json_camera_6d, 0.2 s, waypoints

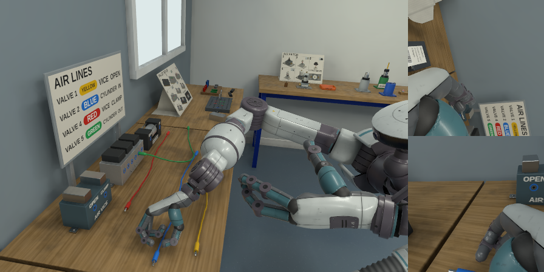R -133 319 815, -11 97 -24, -99 -9 8, 8, tips 24 38 133, 27 78 136, 9 54 93. L 142 55 533, -40 -54 74, 87 -48 12, 119, tips 21 14 152, 30 -130 154, 6 -130 154. Base. Camera 657, 5 -91 -41
{"right": {"position": [-0.133, 0.319, 0.815], "rotation": [-0.057, -0.243, -0.968, -0.993, -0.090, 0.081], "gripper": 0.008, "thumb": [0.024, 0.038, 0.133], "index": [0.027, 0.078, 0.136], "middle": [0.009, 0.054, 0.093]}, "left": {"position": [0.142, 0.055, 0.533], "rotation": [-0.294, -0.694, -0.657, 0.868, -0.482, 0.120], "gripper": 0.119, "thumb": [0.021, 0.014, 0.152], "index": [0.030, -0.130, 0.154], "middle": [0.006, -0.130, 0.154]}, "base": [0.000, 0.000, 0.000]}

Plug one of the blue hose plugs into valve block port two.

{"right": {"position": [-0.136, 0.338, 0.807], "rotation": [-0.058, -0.244, -0.968, -0.992, -0.092, 0.083], "gripper": 0.008, "thumb": [0.024, 0.038, 0.133], "index": [0.027, 0.078, 0.135], "middle": [0.009, 0.054, 0.092]}, "left": {"position": [0.142, 0.055, 0.533], "rotation": [-0.294, -0.694, -0.657, 0.868, -0.481, 0.120], "gripper": 0.119, "thumb": [0.021, 0.013, 0.152], "index": [0.030, -0.130, 0.154], "middle": [0.006, -0.130, 0.154]}, "base": [0.000, 0.000, 0.000]}
